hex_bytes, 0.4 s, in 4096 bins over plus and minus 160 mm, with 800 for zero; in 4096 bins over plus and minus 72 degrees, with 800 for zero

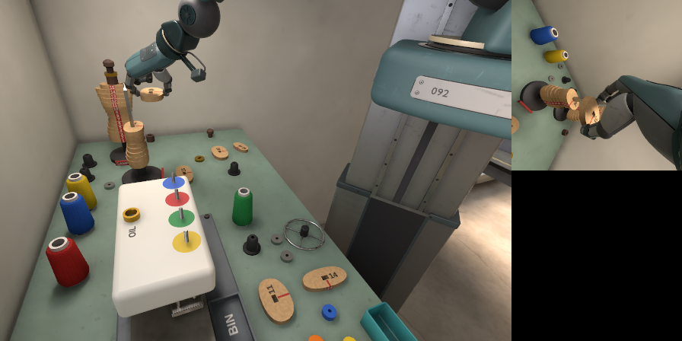R -241 200 632, -16 80 58, -96 0 -26, 33, tips 15 14 125, 16 78 125, 7 44 65. Base. Camera 478, 4 54 84, 100 -7 0

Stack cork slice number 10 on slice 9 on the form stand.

62BA1B70B7F17F97DBD26800800800800800800800800800800800800
